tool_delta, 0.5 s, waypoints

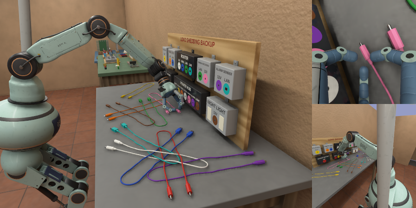R 99 413 997, 42 74 -53, -45 67 59, 26, tips 0 -21 132, 18 10 132, -19 10 132. Base. Camera 424, -1 35 93, 100 4 0

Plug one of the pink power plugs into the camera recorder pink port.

R503502502500500500490t500505500i496498500m504498500 B500500500
